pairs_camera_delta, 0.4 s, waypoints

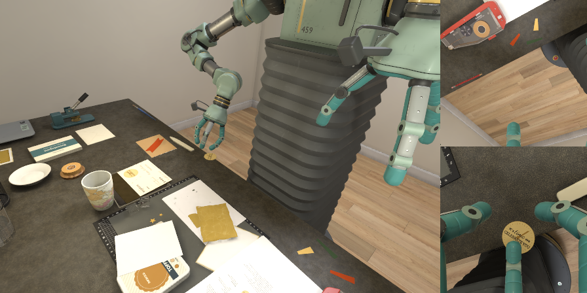R -58 -9 904, -39 91 15, 12 -11 99, 49, tips 0 -33 147, 28 16 147, -27 16 147. L 219 -10 338, -5 85 53, -66 -43 61, 142, tips 0 82 147, 71 -41 147, -71 -41 147. Camera 531, 5 -85 -53

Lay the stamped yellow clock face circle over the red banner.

R: position x=+47 y=-6 z=+42 rotation rx=-19.9 ry=+3.7 rz=+2.5 grip=-11 thumb thumb_x=+0 thumb_y=+5 thumb_z=-1 index index_x=-5 index_y=-2 index_z=-1 middle middle_x=+4 middle_y=-3 middle_z=-1 | L: position x=+0 y=+0 z=+0
